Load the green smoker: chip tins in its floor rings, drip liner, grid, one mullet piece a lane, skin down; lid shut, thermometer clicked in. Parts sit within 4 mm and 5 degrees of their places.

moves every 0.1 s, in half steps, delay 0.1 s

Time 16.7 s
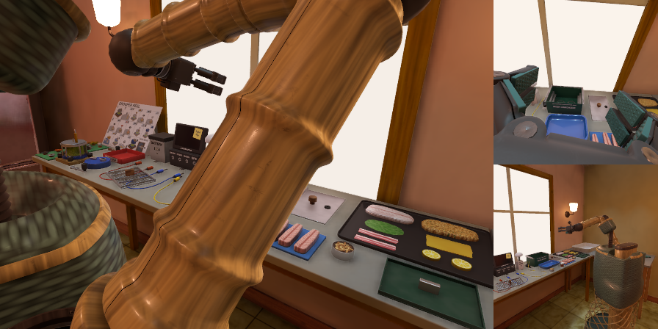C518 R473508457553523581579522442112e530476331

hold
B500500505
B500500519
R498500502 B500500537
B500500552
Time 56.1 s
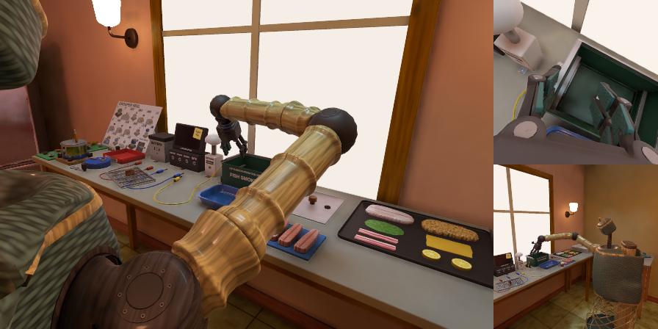C518 R488581550520584551593500464063e551534426

R389500515502472500500
R393500514502472500500
R391498514504472499500
R391502514504472501500
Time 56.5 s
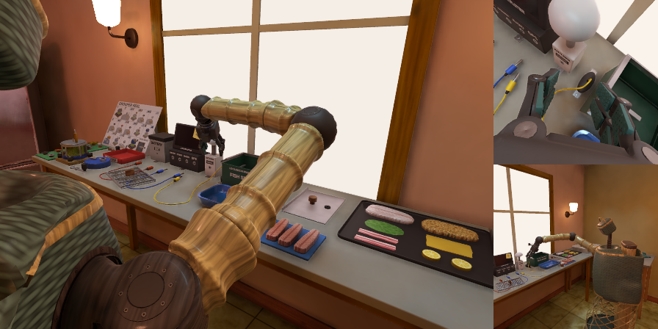C518 R464581553509583556599500484063e541534434

R391506514504472501500
R393512514504472501500e453518535
R393518514504472501500e451524536
R395524514504472501500e450524534
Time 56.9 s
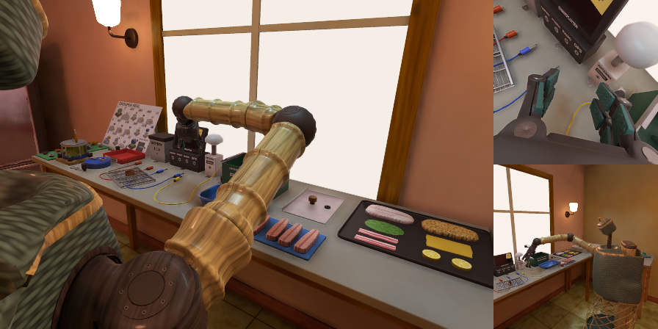C518 R440583557497581559600500505063e530536441

R395528514504472501500e448526534
R395526514504472501500e447528534
R395528514502472502500
R397528515502472502500
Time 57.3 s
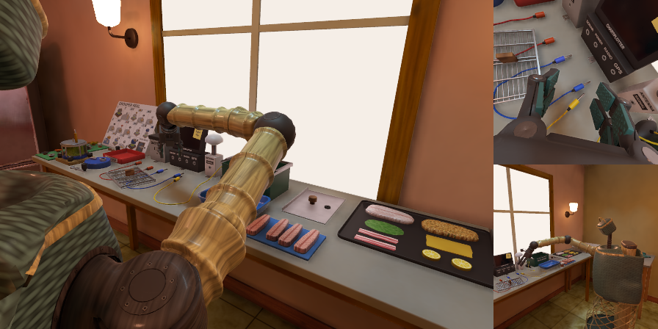C518 R417588560484580558597500526063e518541449

R395530514504472501500
R395528514504472501500
R395530514504472501500
R401528513505472503500
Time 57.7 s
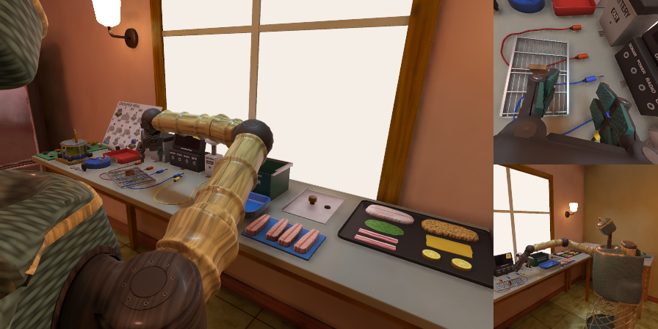C518 R394594563472579555589500546063e504548456

R409526512505474503500
R427520509502480502500
R450514505502488500500
R472506504502494502500
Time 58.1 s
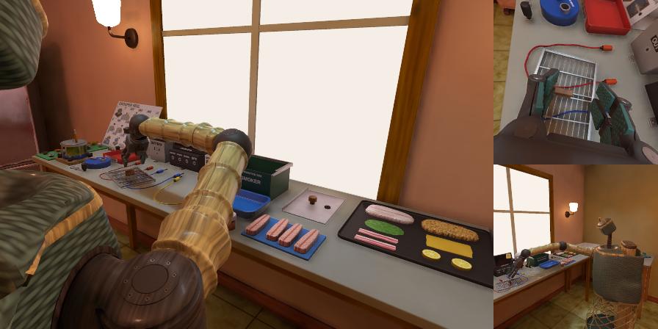C518 R375600566461577550579500561063e490556460

hold
R500500500500498500500
hold
hold
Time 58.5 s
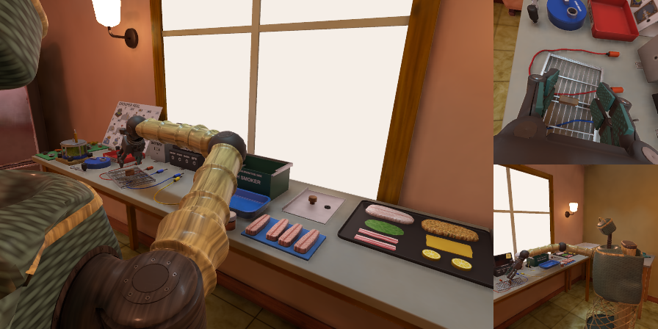C518 R371601566459577549577500564063e487557461

hold
R498504500500500500494
R494508499
R492514499
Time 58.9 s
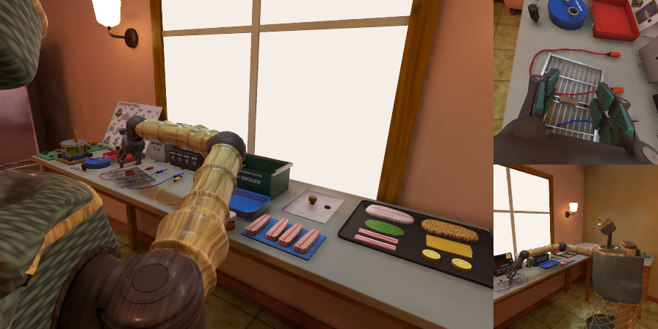C518 R371601566459577549577500564057e487557461

R494518499500498500500
R496524501
R500526500
R500526500
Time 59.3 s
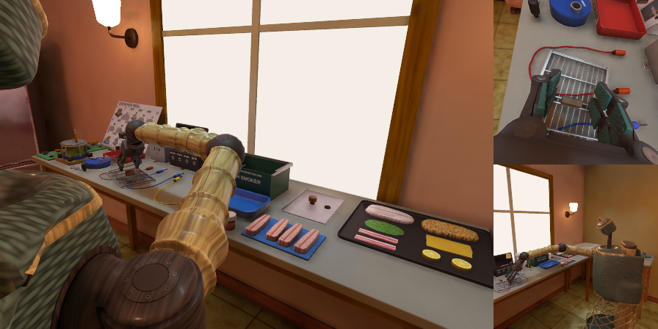C518 R370606566459577549576500565057e486560461

R500522498
R500516498
R500510500
hold
